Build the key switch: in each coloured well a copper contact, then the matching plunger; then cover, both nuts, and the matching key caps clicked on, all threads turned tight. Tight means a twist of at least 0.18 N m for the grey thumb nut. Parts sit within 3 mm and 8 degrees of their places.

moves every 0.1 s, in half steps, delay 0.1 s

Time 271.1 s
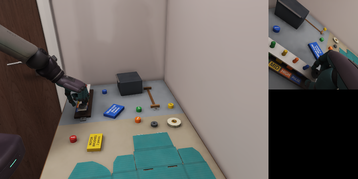C527 R441605434500600501599500513017t517526624i516572625m506543574r490540566l478539559e383494369

R495502451t499499500i499494500
R509500462i499492499
R546500482i500491499
R560498505
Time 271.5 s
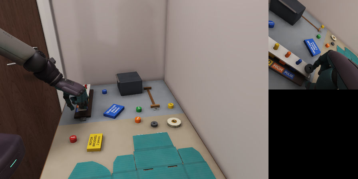C527 R442605428500600500599500513018t515524624i515572626m506543574r490540566l478539559e383492365

R540500519i501500500
R511498528i500502500
R495498533
R494498539e498508532
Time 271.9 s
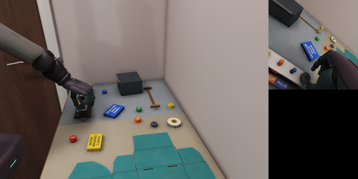C527 R449605429500600500599500513019t512522624i515569625m506543574r490540566l478539559e385493369

R501498545t507503500e499510535
R487498536t509507500
R455498516t509511499
R442500492t504509499
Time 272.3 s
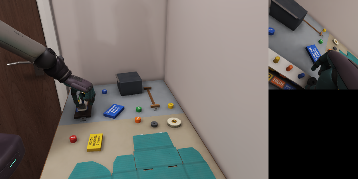C527 R448605436500600500599500513023t515519625i515569625m506543574r490540566l478539559e385495373

R459498475t499501500
R487498467t497498500
R502500463
R504500455
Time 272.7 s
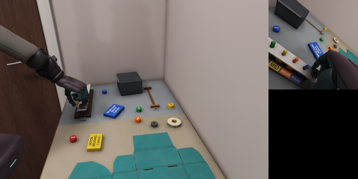C527 R442605434500600501599500513017t516525624i516572626m506543574r490540566l478539559e383494370

R495500451i499494499
R511500463i500491499
R545500484i501491499
R560500505i501494499
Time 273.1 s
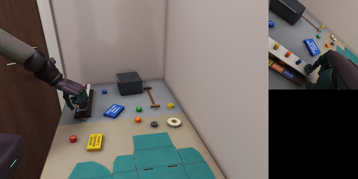C527 R442605428500600500599500513018t515524624i515572625m506543574r490540566l478539559e382492365

R540500519i500500501
R511500528i500502500
R495498533
R495498538i500501500
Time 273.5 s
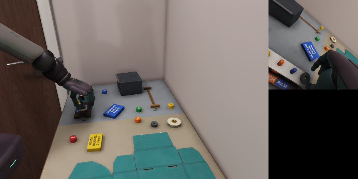C527 R449605429500600500599500513019t512522624i515568625m506543574r490540566l478539559e384494369

R501498545t506504500
R487498536t509507500
R454498518t509511500
R441498494t505510500
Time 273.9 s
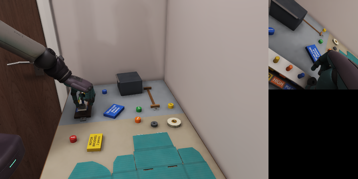C527 R448605436500600500599500513023t514518625i515570625m506543574r490540566l478539559e385495373

R458498477t500502500
R487498467t498498500
R503500461t497497500
R504500455
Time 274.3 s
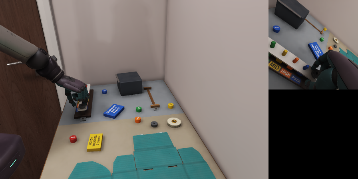C527 R441605434500600501599500513017t517526624i516572626m506543574r490540566l478539559e383494370

R495500451i499495499
R509500462i499492499
R546500482i500491499
R560500505i500494499
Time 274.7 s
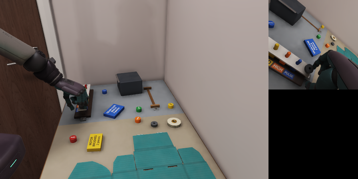C527 R442605428500600500599500513020t515524625i515574626m506543574r490540566l478539559e382492365

R540500519i500499500
R511500528i500502500
R495498533
R495498538
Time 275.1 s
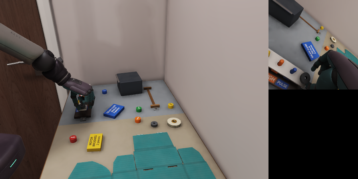C527 R449605429500600500599500513019t512522625i515568625m506543574r490540566l478539559e384493369

R501498543t506504500
R487498536t509507499
R454498518t509511499
R441498494t505511498
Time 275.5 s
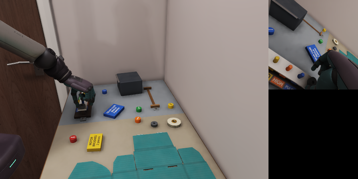C527 R448605436500600500599500513023t514518625i515569625m506543574r490540566l478539559e385495373

R458498477t500502500
R487498467t497498500
R502500463t497497501
R504500455
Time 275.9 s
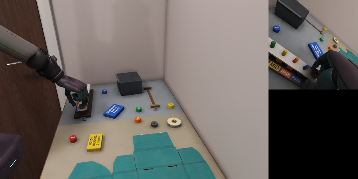C527 R441605434500600501599500513017t517526624i516572626m506543574r490540566l478539559e383494370

R495500451i499495499
R491500460i499492499
Ri500491499
R496500489i500493500
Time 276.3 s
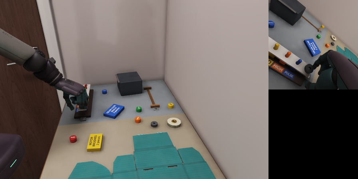C527 R442605427500600500599500513019t515524625i515573625m506543574r490540566l478539559e382492365

Ri500497500
Ri500501500
Ri500502500
R505498498i500502500
R535498501
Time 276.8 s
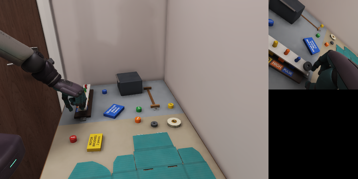C527 R441605426500600500599500513017t515524625i515568625m506543574r490540566l478539559e382492364

R563498508
R554500517
R525500526
R500500531
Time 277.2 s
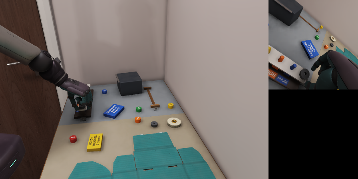C527 R448605428500600500599500513017t515524625i515569625m506543574r490540566l478539559e384493367

R493498537
R500498542
R500498542t507505500
R471498528t509510499
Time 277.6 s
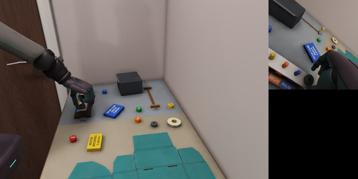C527 R448605432500600500599500513023t509518625i515569625m506543574r490540566l478539559e385494371

R442498505t507512498
R445498485t503507499
R472498471t499500500
R497498465t497498501
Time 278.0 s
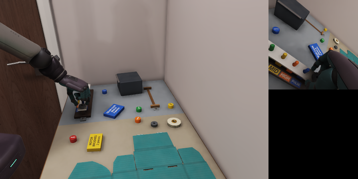C527 R442605436500600500599500513015t518527624i515569625m506543574r490540566l478539559e383494371

R504500460
R501500452t498498500
R498500454i499493499
R526500473t500499500i500491499
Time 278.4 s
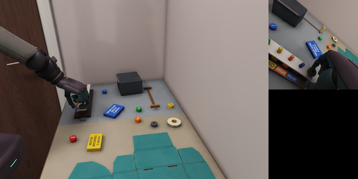C527 R442605430500600500599500513020t515525624i515576626m506543574r490540566l478539559e383493367

R556500494i500492499e508506524
R554500513i500497499
R526500524i500501500
R501498530i500503501
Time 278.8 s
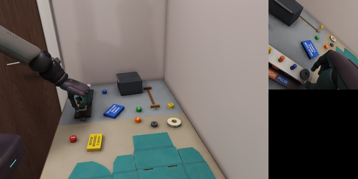C527 R448605428500600500599500513016t515524624i515567625m506543574r490540566l478539559e384493368

R494498535
R498498541t505503500i500501500
R497498543t508505500
R471498528t510510500
